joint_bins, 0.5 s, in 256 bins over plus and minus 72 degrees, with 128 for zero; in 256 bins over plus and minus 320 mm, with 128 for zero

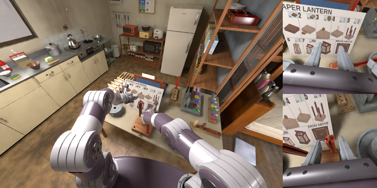R joints -38 10 91 39 95 -37 123, 527 1 987, 74 -19 -64, -25 -97 0, 45. L joints 9 6 72 64 114 28 43, 594 181 1052, 75 -31 -59, -38 -93 1, 42. Torso joints 800. Base. Camera 23 16 1678, 69 12 -71, 18 -98 0

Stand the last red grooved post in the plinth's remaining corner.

139 90 138 158 118 135 131 123 128 128 128 128 128 128 128 114 128 128 128 128
